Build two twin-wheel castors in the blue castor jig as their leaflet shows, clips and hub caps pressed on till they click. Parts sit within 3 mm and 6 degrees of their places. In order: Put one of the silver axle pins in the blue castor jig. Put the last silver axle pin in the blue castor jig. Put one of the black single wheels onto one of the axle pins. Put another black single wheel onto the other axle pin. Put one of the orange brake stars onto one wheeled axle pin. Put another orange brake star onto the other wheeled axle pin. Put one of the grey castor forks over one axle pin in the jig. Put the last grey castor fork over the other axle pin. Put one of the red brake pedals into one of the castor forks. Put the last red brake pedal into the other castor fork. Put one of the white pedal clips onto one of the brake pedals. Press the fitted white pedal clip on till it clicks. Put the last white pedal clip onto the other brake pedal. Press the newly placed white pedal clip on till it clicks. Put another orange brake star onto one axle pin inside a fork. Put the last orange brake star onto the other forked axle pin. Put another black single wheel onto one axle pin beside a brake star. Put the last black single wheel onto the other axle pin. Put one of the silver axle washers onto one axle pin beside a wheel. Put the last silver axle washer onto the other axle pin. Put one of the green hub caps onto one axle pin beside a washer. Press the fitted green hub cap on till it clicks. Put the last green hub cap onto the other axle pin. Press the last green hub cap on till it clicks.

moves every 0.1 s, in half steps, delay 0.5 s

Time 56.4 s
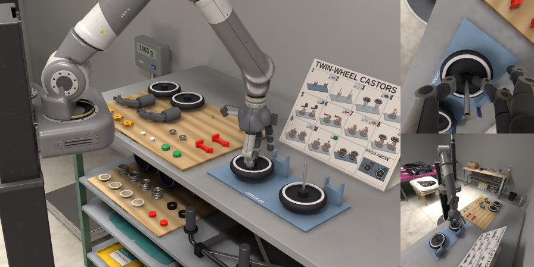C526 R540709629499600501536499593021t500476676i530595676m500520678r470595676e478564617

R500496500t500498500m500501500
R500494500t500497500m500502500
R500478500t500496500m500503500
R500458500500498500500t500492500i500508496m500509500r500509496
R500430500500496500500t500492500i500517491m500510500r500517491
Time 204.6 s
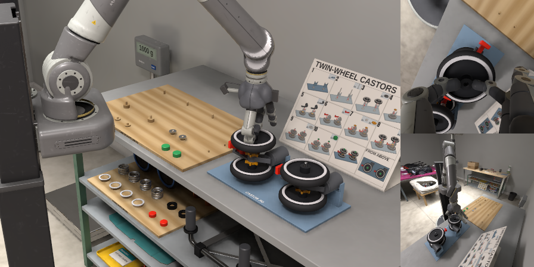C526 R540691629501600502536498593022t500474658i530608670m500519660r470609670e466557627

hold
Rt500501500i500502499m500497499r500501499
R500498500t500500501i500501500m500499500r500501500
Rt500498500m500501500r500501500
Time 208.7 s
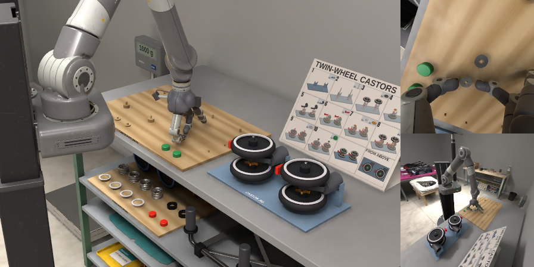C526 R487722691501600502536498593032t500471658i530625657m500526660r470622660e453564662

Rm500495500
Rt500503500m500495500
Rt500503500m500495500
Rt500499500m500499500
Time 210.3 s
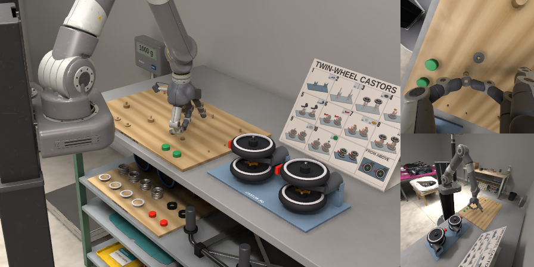C526 R487712690501600502536498593016t500477658i530613667m500517661r470615665e449559658

R567470423
R567478423
R569484421r500499501e521502483
R570488419e525506486
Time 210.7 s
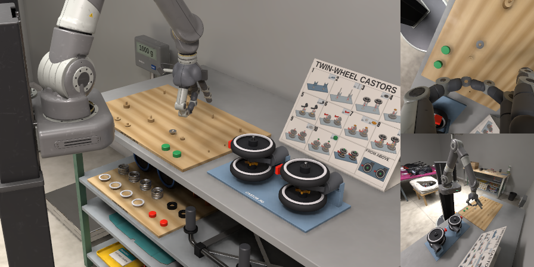C526 R494695683502600502536497593016t500477658i530615665m500517661r470612668e442550646

R567490421
R567492421m500496498r500501499
R569492421
R569492421
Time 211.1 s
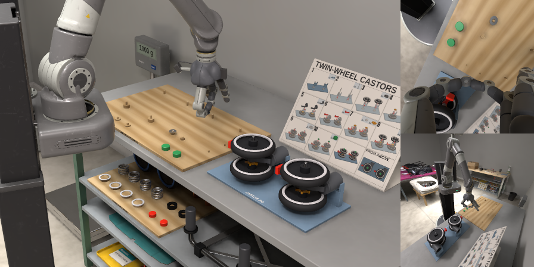C526 R508689666501600502536498593016t500477658i530615665m500517661r470612667e444548637

R568490419r500499500
R568490419
R568490419
R569492421
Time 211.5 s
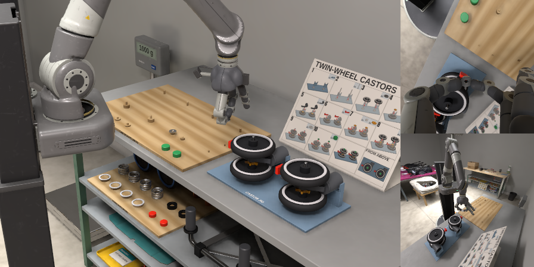C526 R523686648501600502536498593016t500477658i530615665m500517661r470612667e450550633

R569490421
R567490421e545526481
R567492421e546530482
R567492421
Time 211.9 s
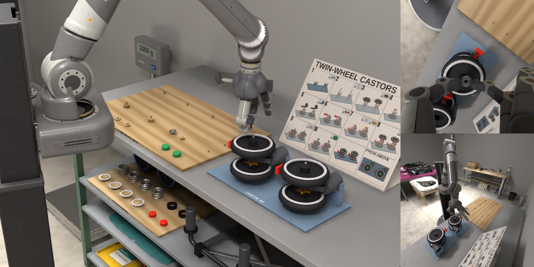C526 R536685632501600502536498593016t500477658i530615665m500517661r470611667e459553628

R568494419
R564502424
R558510433
R539520455
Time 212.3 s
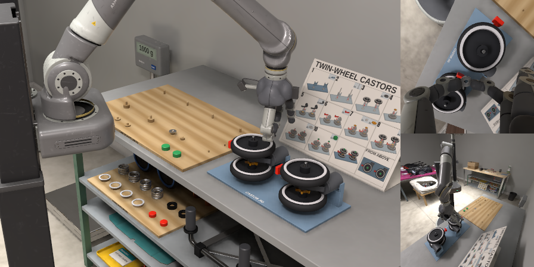C526 R551682614501600502536498593016t500477658i530615665m500516661r470611667e469558623

R521526475
R508518492
hold
hold
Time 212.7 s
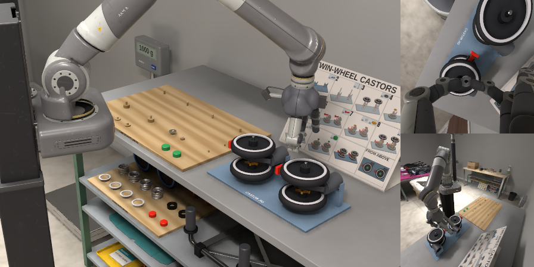C526 R567682595500600502536498593016t500477658i530615665m500516661r470611667e480567616

hold
R500508500
R500518500502500501500
R498522499
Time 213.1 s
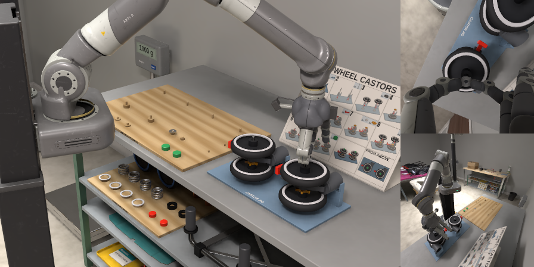C526 R572686590501600502536498593016t500477658i530615665m500516661r470611667e486573613

R501518498
R500516500
R500516500
hold
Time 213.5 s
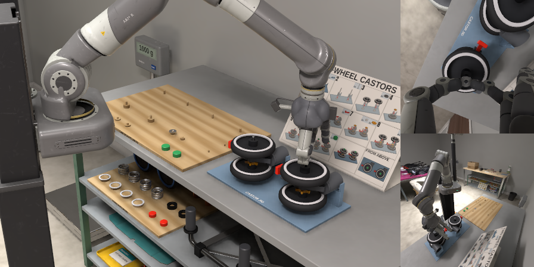C526 R572687590501600502536498593016t500477658i530615665m500516661r470611667e486573613

hold
hold
hold
Rt500501500i500501499m500497498
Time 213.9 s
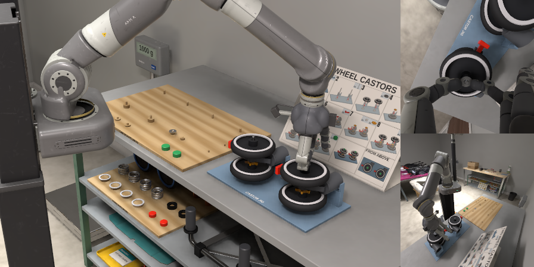C526 R572691590501600503536497593016t500477658i530615665m500516661r470611667e488574612

R500498500m500499499
R500496500t500499500i500501500m500501500
R500494500t500498500m500503500
R497480503t500496500m500504500
R491466510t500493500i500505497m500510500r500505497
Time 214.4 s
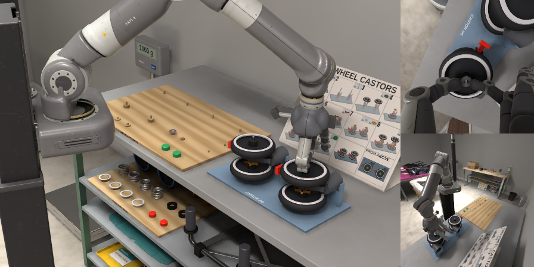C526 R572692590501600503536497593016t500477658i530615665m500516661r470611667e488575612

R473458530t500495500i500507495m500508500r500509494
R455458550i500507494r500510492
R442472569r500508494
R433490579t500500499i500504497e448458540
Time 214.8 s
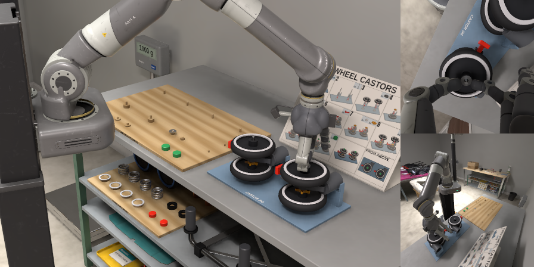C526 R572691590501600503536497593019t500476658i530614665m500518660r470611667e488575612

R430504582t500501500r500503497
R430510582i500501499r500501499
R430514581499500502500
R432516581i500502498
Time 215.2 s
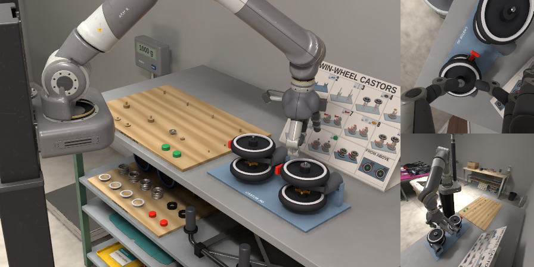C526 R565682598501600503536497593032t500471658i530621660m500526661r470620661e481567615

R432516581
R430514581
R430514581
R430516581
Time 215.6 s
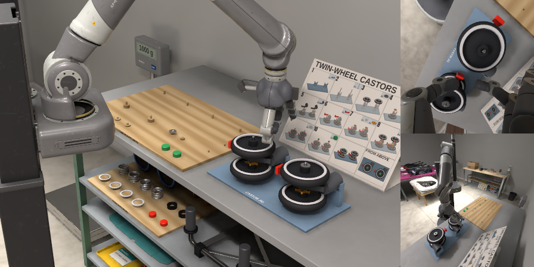C526 R549683616501600502536497593032t500471658i530623659m500527661r470624657e469558623

R432516581
R432516581
R430516581e469494531
R430514581
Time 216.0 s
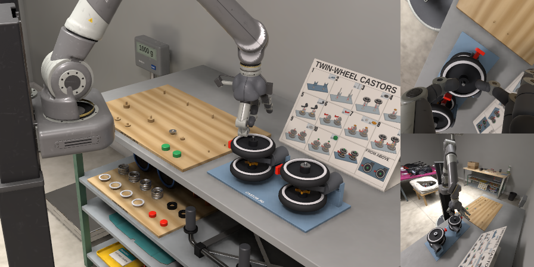C526 R534687634501600502536498593032t500472658i530622659m500527661r470624657e460553628

R430514581
R430516581
R432518581
R430520581
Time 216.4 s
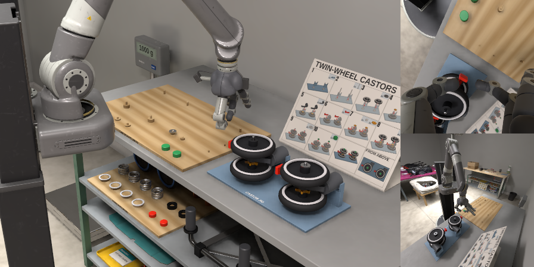C526 R519691652501600502536498593032t500472658i530622659m500527661r470624657e452551633

R431524579500500500500
R433528579
R436536576
R439546571
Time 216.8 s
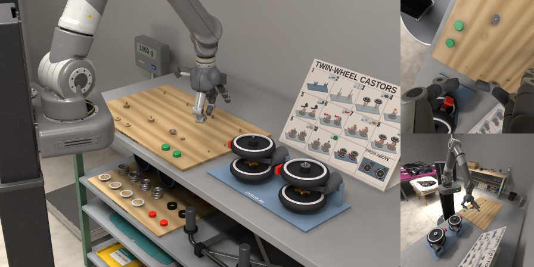C526 R506693668501600502536498593032t500472658i530622659m500527661r470624657e446550640

R448560561
R460566547
R476558529
R491544512
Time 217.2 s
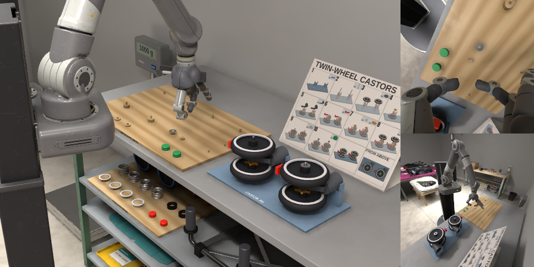C526 R489700688501600501536498593032t500472658i530622659m500527661r470624657e442552648

R498522501
R500506500
hold
hold
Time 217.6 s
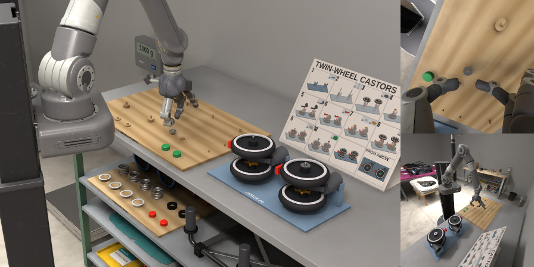C526 R479713700501600501536499593032t500472658i530622659m500527661r470624657e442558661

R502510499
R502520499
R502520501
R500514500
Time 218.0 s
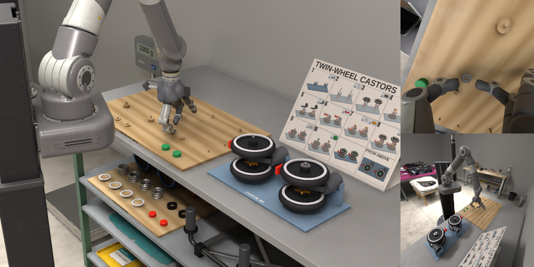C526 R478717701501600502536498593032t500472658i530622659m500527661r470624657e444562665

R500508500
hold
R500500500
hold
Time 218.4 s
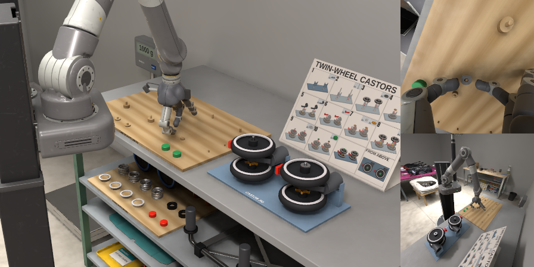C526 R478720701501600502536498593032t500472658i530622659m500527661r470624657e445563666

Rt500504500m500495500
Rt500505500
Rm500494500
Rt500503500m500494500
Rt500503500m500494500
Rt500503500m500494500
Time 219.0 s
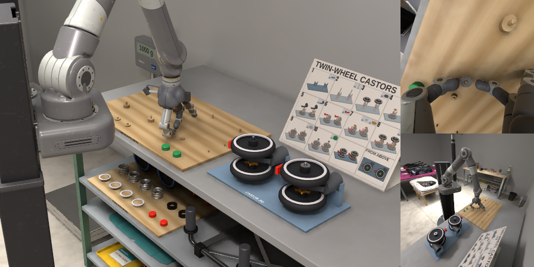C526 R478722701501600502536498593032t500472658i530622659m500527661r470624657e447565667

Rt500504500m500494500
Rt500500499i500502498m500497498r500499501
R501498498t500500498i500499501m500497497r500494505
R501488498i500497502r500493506e488494499
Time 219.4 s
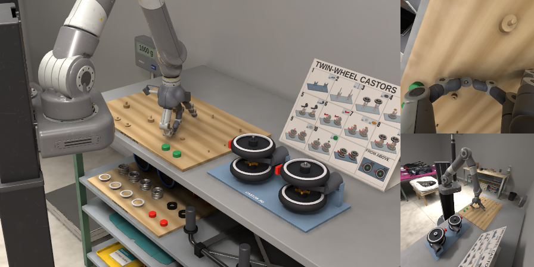C526 R478722701501600502536498593022t500476658i530622659m500521661r470624657e447564667

R503472497i500497503r500492506
R512452487i500497502m500498499r500493505
R527440470i500495504r500494504
R542440451
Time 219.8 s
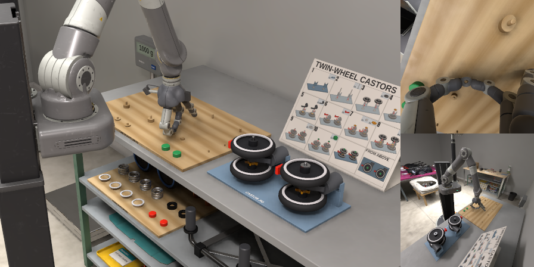C526 R478721701501600502536498593016t500477659i530622659m500517661r470624657e446564667

R552446438i500495503r500497502
R561456429
R566464427
R566470425i500498501
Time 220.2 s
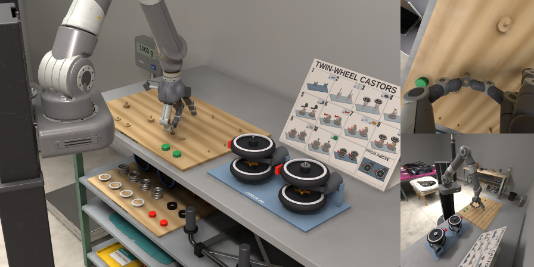C526 R479717701501600502536498593017t500476657i530619662m500516660r470616664e443561664

R566474425
R566474425
R566474425
R566476425
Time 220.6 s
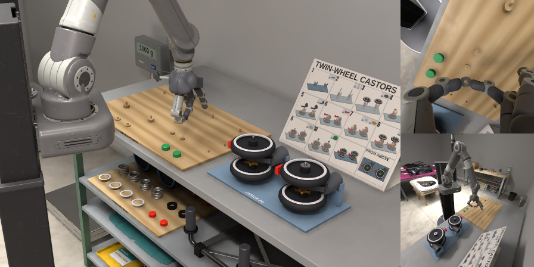C526 R489705689501600502536497593017t500476657i530613666m500516660r470612667e444554651

R566476425
R566474425e518502480
R566474425
R566476427
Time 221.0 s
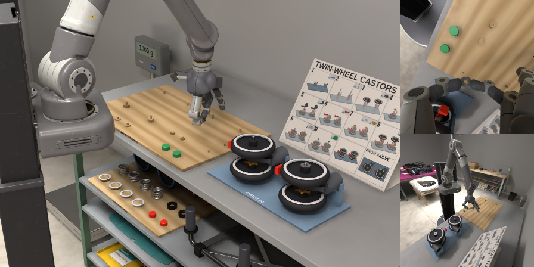C526 R505697670501600502536498593017t500476657i530611667m500516660r470611667e448551641

R566476425
R564478426
R557482435
R542494451
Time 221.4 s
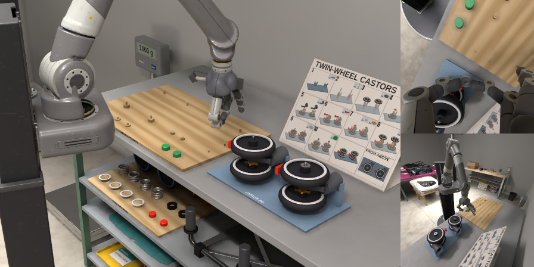C526 R519692653501600502536498593017t500476657i530611667m500516660r470611667e453551635

R527504468
R512504485
hold
hold
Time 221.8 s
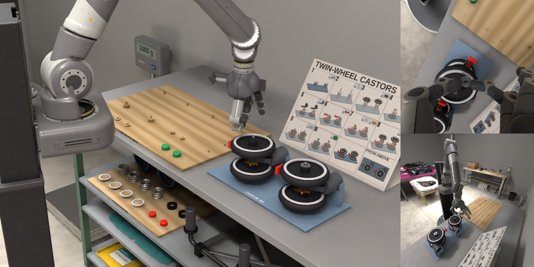C526 R532687639501600502536498593017t500476657i530611667m500516660r470611667e458553630

hold
R500510500
R498518501
R498522501
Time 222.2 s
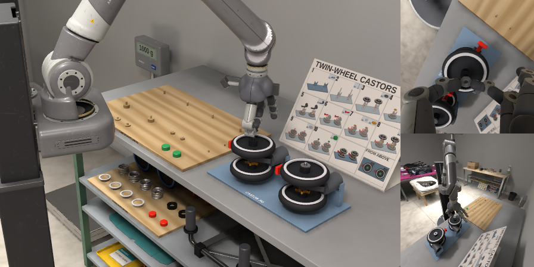C526 R540686629500600502536498593017t500476657i530611667m500516660r470611667e463555627

R498520499
R498518499
R500516500
R500510500
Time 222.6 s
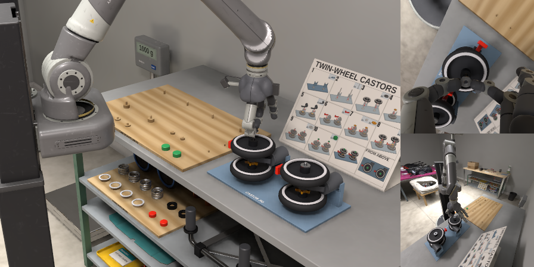C526 R540686629501600502536498593017t500476657i530611667m500516660r470611667e463555627

hold
hold
hold
R500498500t500501500m500499500
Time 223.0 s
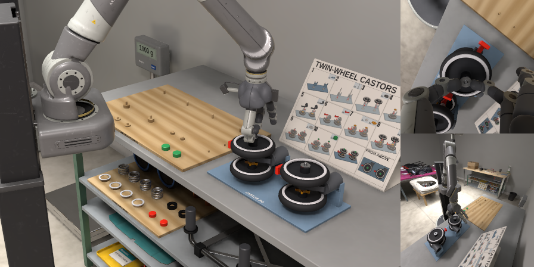C526 R540691629501600502536498593017t500476657i530611667m500516660r470611667e465556628

Rt500499500m500499500
R500496500t500498500m500502500
R500494500t500497500m500503500
R495480503502498501500t500494500i500503498m500509500r500503498
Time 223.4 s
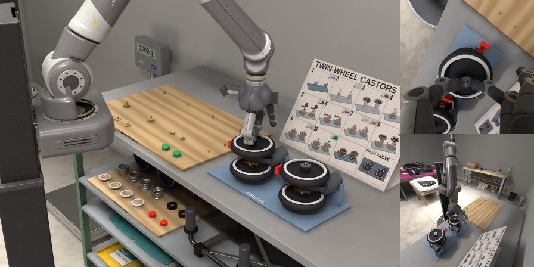C526 R540692629501600502536498593017t500476657i530611667m500516660r470611667e466557628

R488466507502496501500i500508494m500509500r500508494
R464468517500494500500t500497500i500510493r500510492
R441482534498492499500i500509494r500509493
R421506545500492500500i500506495r500506495
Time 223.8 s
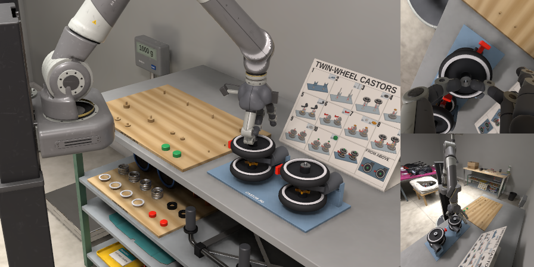C526 R540692629501600502536498593018t500475657i530611667m500517660r470611667e466557628

R412528549499490502500i500503497m500501500r500504497
R410540550499490502500i500502498
R412546551500490500500
R412548549500488500500
